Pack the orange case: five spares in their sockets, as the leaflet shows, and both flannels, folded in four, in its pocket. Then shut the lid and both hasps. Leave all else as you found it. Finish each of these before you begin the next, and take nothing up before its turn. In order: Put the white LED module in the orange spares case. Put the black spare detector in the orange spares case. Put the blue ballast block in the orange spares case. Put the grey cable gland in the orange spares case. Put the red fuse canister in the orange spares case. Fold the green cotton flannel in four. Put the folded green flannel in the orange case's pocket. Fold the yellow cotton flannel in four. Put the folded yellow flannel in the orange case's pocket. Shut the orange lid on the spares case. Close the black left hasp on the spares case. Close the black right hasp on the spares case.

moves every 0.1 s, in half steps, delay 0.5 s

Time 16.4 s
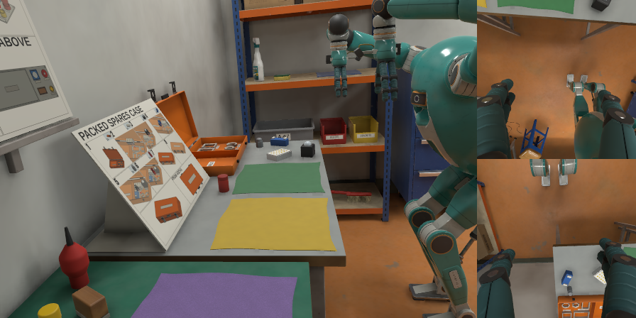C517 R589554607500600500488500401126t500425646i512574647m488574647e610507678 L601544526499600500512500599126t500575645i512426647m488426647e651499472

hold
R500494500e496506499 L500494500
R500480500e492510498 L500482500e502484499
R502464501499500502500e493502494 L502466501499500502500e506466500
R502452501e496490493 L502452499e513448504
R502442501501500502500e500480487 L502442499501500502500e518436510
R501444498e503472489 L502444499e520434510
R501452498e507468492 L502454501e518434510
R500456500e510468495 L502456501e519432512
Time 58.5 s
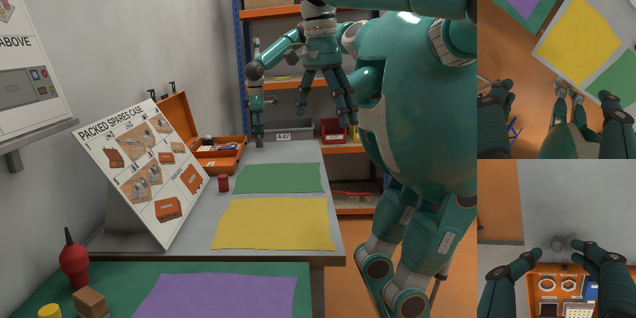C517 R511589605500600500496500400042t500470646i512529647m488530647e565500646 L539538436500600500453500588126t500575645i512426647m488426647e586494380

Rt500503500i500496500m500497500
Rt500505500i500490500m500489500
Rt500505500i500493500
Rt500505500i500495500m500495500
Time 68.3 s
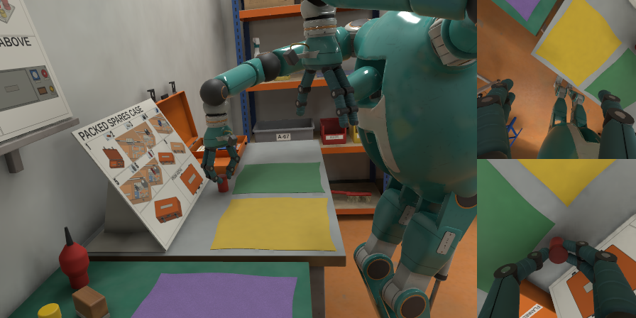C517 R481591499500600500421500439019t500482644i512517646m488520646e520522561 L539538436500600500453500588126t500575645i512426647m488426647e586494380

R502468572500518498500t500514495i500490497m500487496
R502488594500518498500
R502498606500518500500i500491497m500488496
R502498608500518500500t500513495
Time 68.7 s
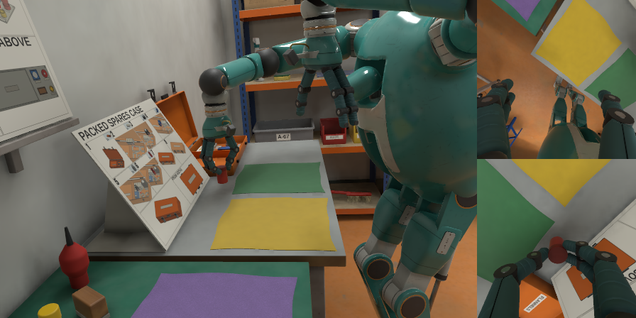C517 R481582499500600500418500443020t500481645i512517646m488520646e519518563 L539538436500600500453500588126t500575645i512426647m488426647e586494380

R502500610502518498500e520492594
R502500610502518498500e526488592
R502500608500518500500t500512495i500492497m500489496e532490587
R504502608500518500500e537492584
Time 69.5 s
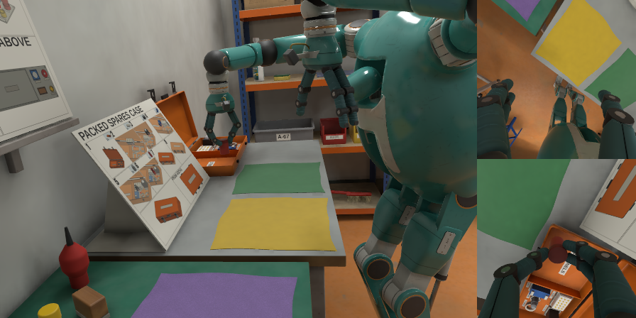C517 R481573537500600500406500466020t500481645i512517646m488520646e522512599 L539538436500600501453500588126t500575645i512426647m488426647e586494380

R502498608502518500500
R504500608500518500500
R502500610500518500500
R502504610500518500500
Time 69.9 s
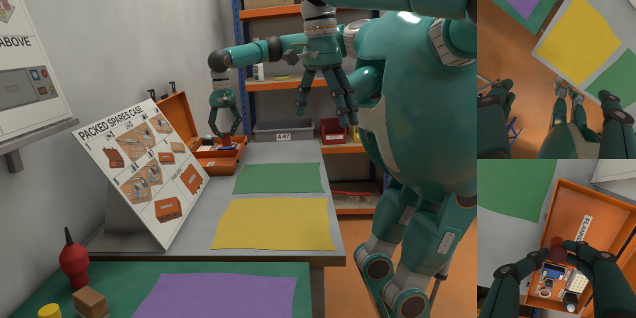C517 R482574560500600500402500480021t500481645i512517646m488519646e531510617 L539538436500600501453500588126t500575645i512426647m488426647e586494380

R502512606500518500500
R502524592500518500500
R502536572500518500500
R501534546500514500500e509502507
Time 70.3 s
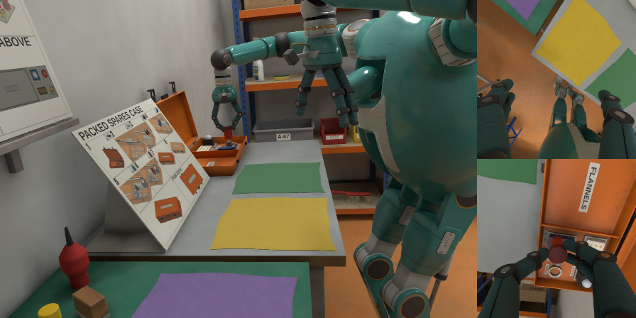C517 R483574585500600500400500493021t500481645i512517646m488519646e542507630 L539538436500600500453500588126t500575645i512426647m488426647e587494380

R500518520
R498502502502502500500
R500500498
hold
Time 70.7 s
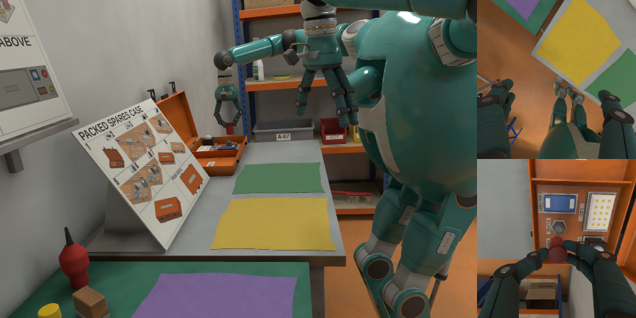C517 R483576607500600500400500507021t500481645i512517646m488519646e550506637 L539538436500600500453500588126t500575645i512426647m488426647e587494380

R500508500
R498522498
R498530496
R498526496
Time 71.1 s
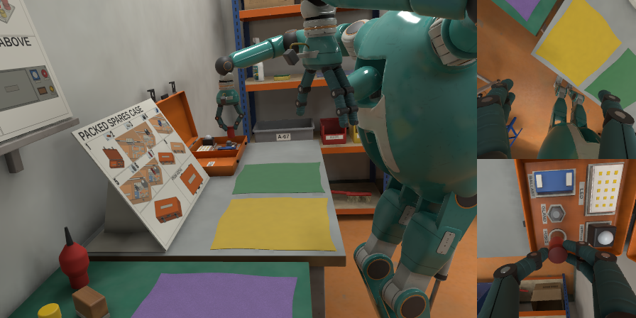C517 R483581613501600500401501513021t500481645i512517646m488519646e552506638 L539538436500600500453500588126t500575645i512426647m488426647e587494380

R500522498
R500520500
R500516500t500507498i500496499m500494498
Rt500499500i500499500m500499500
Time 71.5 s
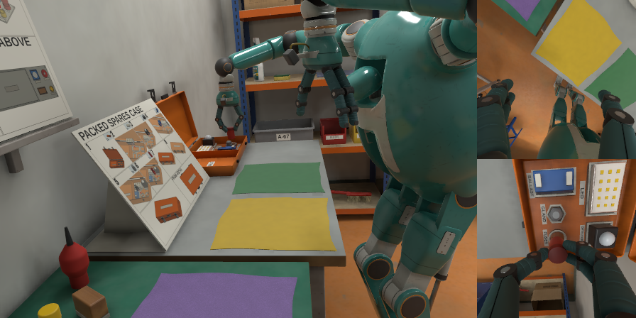C517 R483583613501600500401500513021t500481645i512517646m488519646e551507638 L539538436500600500453500588126t500575645i512426647m488426647e586494380

Rt500498500i500501500m500501500
Rt500498500i500503500m500503500
Rt500497500i500504500m500504500
Ri500504500m500504500
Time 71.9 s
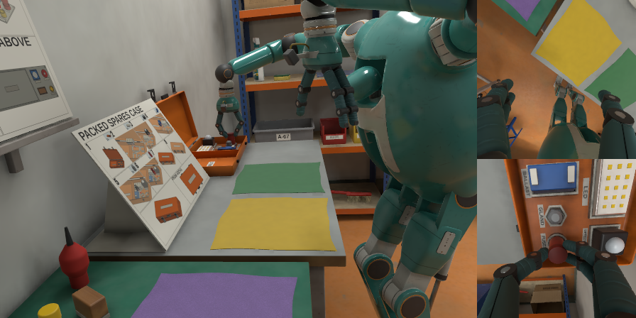C517 R483588613501600500401501514021t500481645i512517646m488519646e550510637 L539538436500600500453500588126t500575645i512426647m488426647e586494380

Rt500497500i500504500
Rt500498500i500503500
Rt500498500i500503500
hold
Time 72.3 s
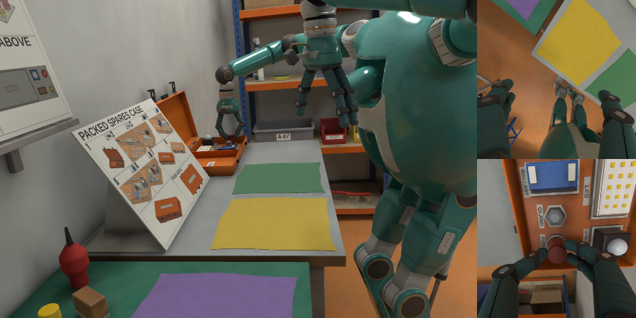C517 R483589612501600500401501513025t500478645i512519646m488521646e550510637 L539538436500600500453500588126t500575645i512426647m488426647e586494380

hold
hold
R507474491 L504522522500490500500t500496500i500504500m500504500
R520450480t500504499i500497499m500497499 L509544541500480500500t500488500i500512500m500512500
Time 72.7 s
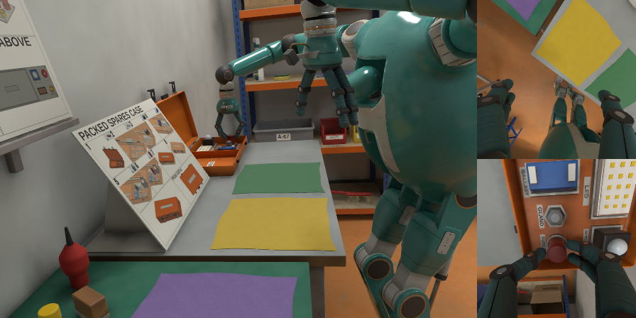C517 R483589612501600500401501513032t500475645i512524646m488525646e550510637 L539538436500600500453500588126t500575645i512426647m488426647e586494380

R543462455t500501500i500499500m500499500 L509552549500474500500t500488500i500512500m500512500
R565490433t500504499i500497499m500496499 L509552549500474500500t500490500i500511500m500511500
R574504421500500502500t500499501i500501501m500501501 L510552551500476500500t500493500i500511500m500511500
R576504419i500500501m500501501 L508552551500476500500t500494500i500511500m500511500
R576504421498500500500e504492502 L507550549500474500500t500495500i500511500m500511500
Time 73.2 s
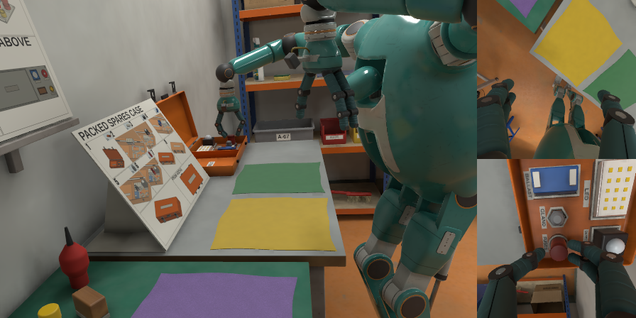C517 R484585611500600500401500513034t500474645i512525646m488525646e551509638 L539541439500600500449500586126t500573646i512429647m488429647e585495381

R574504423e496496496 L509550549502474500500t500494500i500511500m500511500
R574504421 L509550549502476500500t500493500i500511500m500511500
R576504419500500500500 L509552549500476500500t500492500i500511500m500511500
R574502420 L507552549500474502500t500491500i500512500m500512500
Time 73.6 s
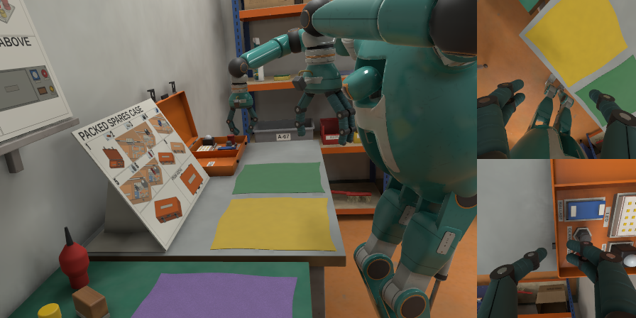C517 R498583597499600501401499513030t500476645i512524646m488523646e555505641 L541552450500600500434500575098t500560646i512444647m488444647e577501384

R574504421 L509552549500474500500t500491500i500512500m500512500
R574506423 L509550549500476500500t500491500i500512500m500512500
R572506426500500500500 L508552551500476500500t500491500i500511500m500511500
R568512426 L510554551500474500500t500489500i500506500m500506500
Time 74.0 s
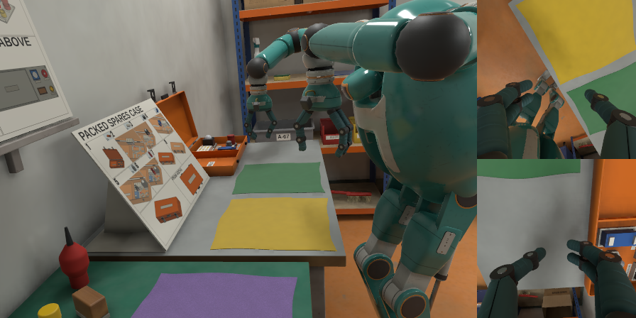C517 R512583582499600500401499513032t500475646i512524647m488524647e555505640 L542562459501600500422500563081t500553646i512455647m488455647e568509389

R561516433e452544447 L509550547500476500500t500488500i500504500m500504500e472540541
R547514451498500500500 L506536536502482500500t500488500
R533512466 L502522522502488502500t500493498i500507498m500507498
R525512473500500500500e493566473 L504518516500490500500t500496500i500501500m500501500
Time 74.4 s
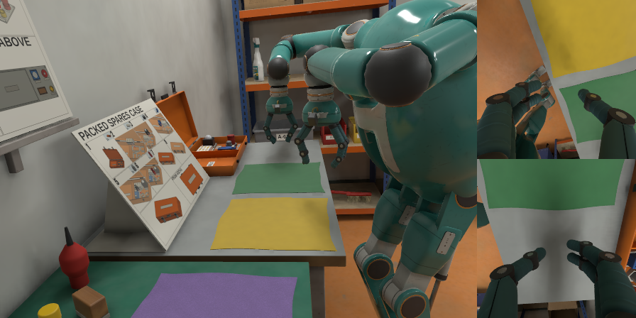C517 R530584562498600500401498513032t500475646i512524647m488524647e548511635 L544575471500600500411500545054t500542646i512471647m488471647e559519397

R523512473e521632472 L504516516500490500500t500498500i500499500m500499500
R523512475e548672463 L502516514500490500500
R529516471e566678440 L502520520500488500500
R538524462500502502500e546630429 L505530526500484500500
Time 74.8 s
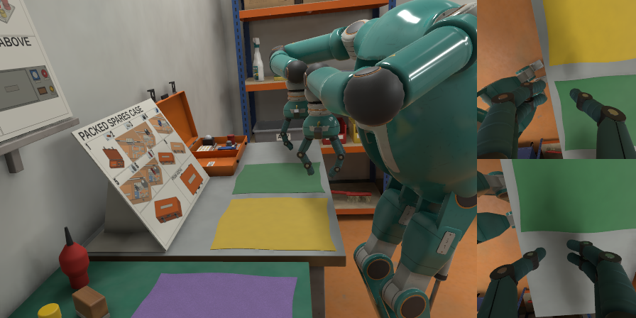C517 R542587550498600500401498513032t500475646i512524647m488524647e538520625 L546584480500600500405500531035t500528646i512476647m488476647e554527406

R538522460e514560442 L505528524500484500500
R521512476 L504516514500490500500
hold
R502502500 L500502502
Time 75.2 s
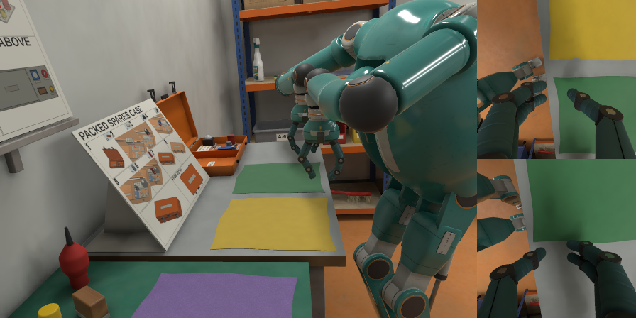C517 R547589544498600500401498513032t500475646i512524647m488524647e541544618 L546588483500600500403500523032t500525646i512477647m488477647e553531409

hold
R498504500 L494504501
R492516499500504500500e493488507 L480516500500504500500
R490524497502508500500e487482509 L472526503500508502500
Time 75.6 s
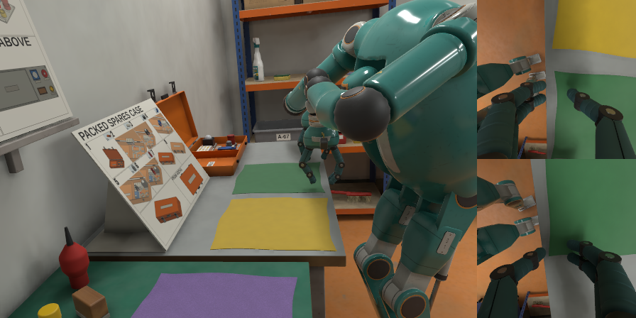C517 R554593537497600500401497514032t500475646i512524647m488524647e547562606 L547593487500600500401500514032t500525646i512476647m488476647e551536413

R492518497e490488505 L482518502
L494504501
Lt500501500
hold
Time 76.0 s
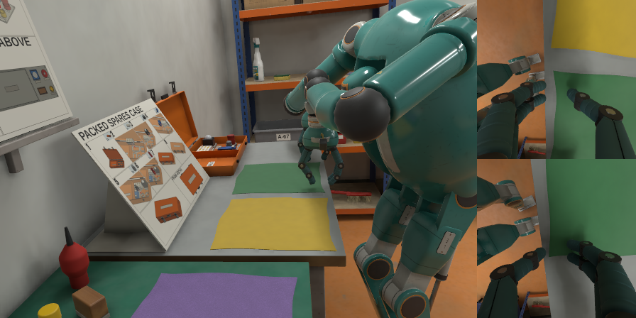C517 R553594537497600500401497514032t500475646i512524647m488524647e547562607 L546594488500600500401500514032t500525646i512476647m488476647e551536413

hold
Lt500502500
R500502500 L500504500
R500504500
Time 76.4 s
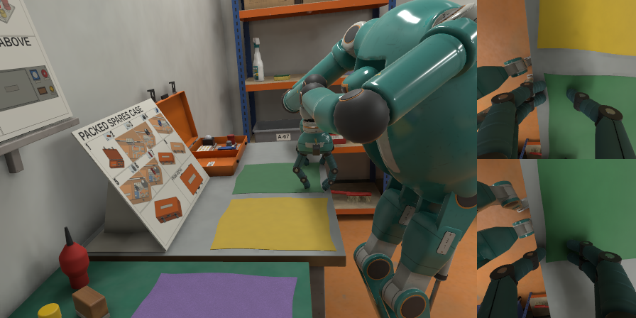C517 R552597537497600501402497517032t500475646i512524647m488524647e546559608 L543597488499600500402499518031t500524645i512476647m488476647e551537414

R500506500
Lt500501501
R498504500t500505500i500495500m500494500 Lt500497501i500505500m500505500
R496504500 L498502500t500496500
R494504501t500505500i500494500m500494500 L496504500t500495500m500505500
R492504503t500505500i500494500m500494500 L496504500500500498500t500495500i500505500m500505500
R492502503t500505500i500494500m500494500 L496504500t500496500i500505500m500505500
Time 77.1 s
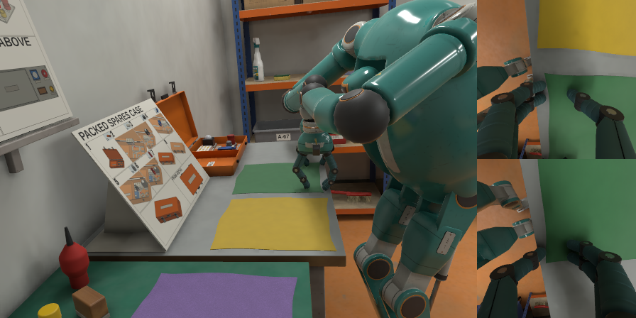C517 R552597537497600501402497517032t500475645i512524647m488524647e546560608 L543597488499600500402499518032t500525645i512476646m488476647e551537414

R492502501t500505500i500494500m500494500 L494504501t500496500m500505500
R494504501t500505500i500494500m500494500 L494502501t500496500i500505500m500505500
R494504501t500505500i500494500m500494500 L496502500t500496501i500505500m500505500
R494502501t500505500i500494500m500494500 L496504500m500505500
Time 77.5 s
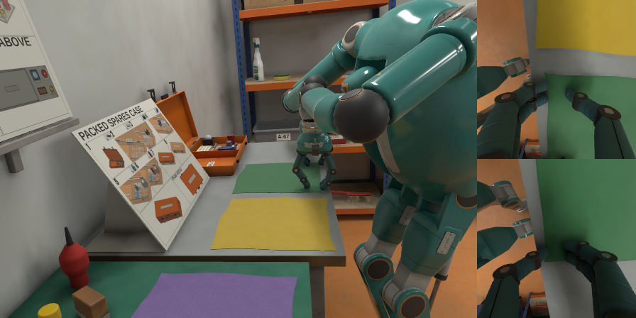C517 R552597537497600501402497517023t500479645i512519647m488519647e546560608 L542597488499600500402499517023t500521645i512480646m488481647e551537414

R492504501t500505500i500494500m500494500 L494504501t500496500i500505500m500505500
R492504501t500506500i500494500m500493500 L494504499t500496500i500505500m500505500
R492504501t500506499i500494499m500493499 L494504499t500496501i500505500m500505500
R494504503t500506499i500494499m500493499 L494502499t500497501i500505500m500505500
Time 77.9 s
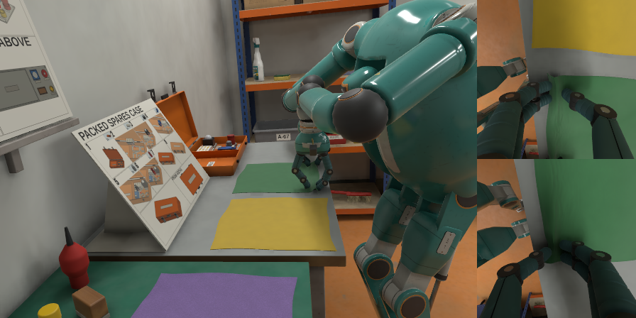C517 R550597537497600501402497517011t500484646i512512647m488512647e546559608 L541597488500600500402500517013t500516645i512486646m488486647e551537415

R496502502t500504498i500497498m500497498 Lt500496501i500505500m500505500
Rt500515492i500488494m500489494 L498504498t500495500i500506499m500507499
Rt500526485i500480489m500481489 Lt500499500i500507499
Rt500531481i500476486m500476487 Lt500497498i500504498m500505498
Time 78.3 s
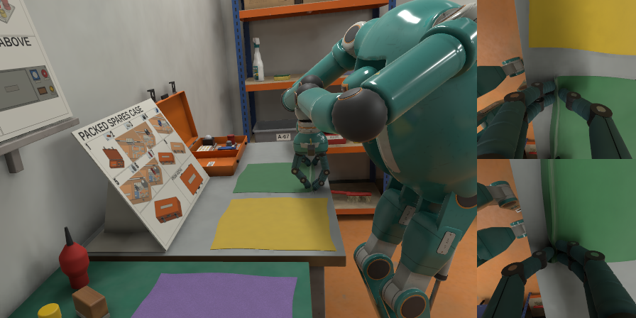C517 R549597537497600501402497517001t500488646i512506647m488507647e545558609 L540597489500600500402500518002t500511645i512491647m488492647e551537415

Ri500476486m500477487 Lt500484492i500514493m500514493
Lt500473485i500522489m500522488
Lt500467479i500527485m500527484
Li500526485
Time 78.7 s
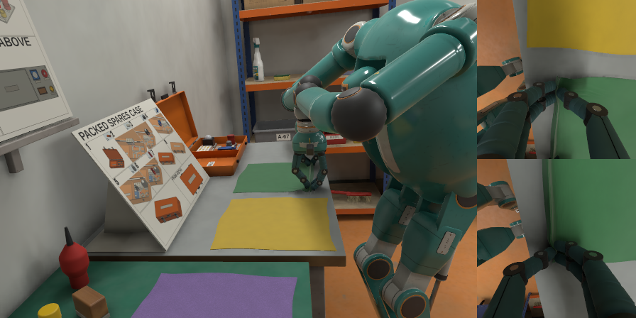C517 R548597538497600501402497517000t500490645i512504647m488504646e545558609 L539596489500600500402500518000t500509646i512492648m488493648e550536415

R500488502e490488501 L500490496
R500444502e457448497 L500448496t500469480
R500418502e439420493 L500420496
R502442502e459440496 L500444496
hold
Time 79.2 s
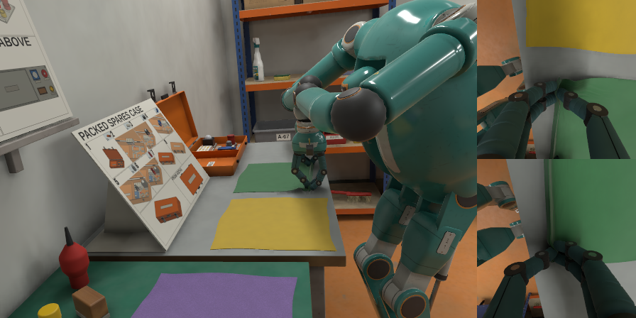C517 R548597537497600501402497517000t500492645i512503646m488502646e545558609 L539596489500600501402500518000t500508646i512494647m488494648e550536415

L500498496
hold
hold
R500500502
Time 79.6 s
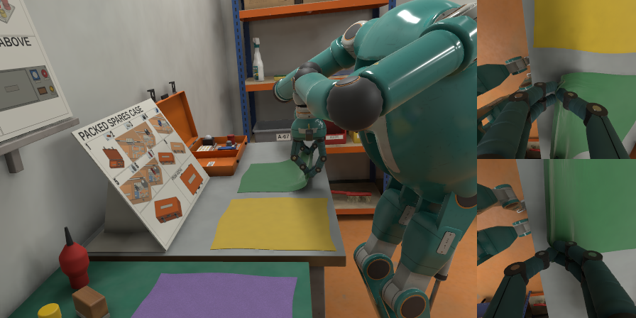C517 R548586537496600500402496517000t500492645i512503646m488502646e538549608 L539585489500600501402499518000t500507645i512494647m488494648e549531415

R488496503e495484509 L488496497
R455486509e483442524 L456486503
R425480514e480414534 L426478508
R411484518e490430533 L413482510
R411494518e501460526 L413494510
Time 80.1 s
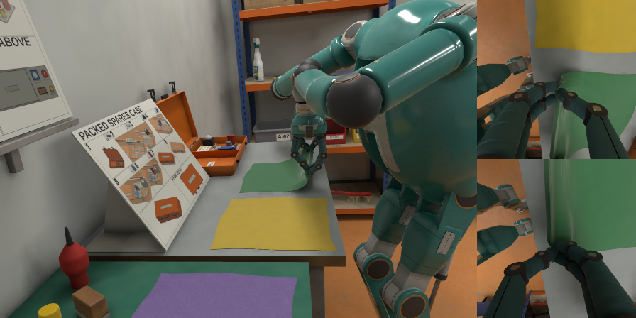C517 R548585537497600501402497518000t500492645i512503646m488502646e536546608 L539585489500600501402500518000t500507645i512494647m488494648e548530415

R415512515 L418512509
R419526515500500500500 L420526507498500502500
R425540514 L428540508
R435544513 L436544507
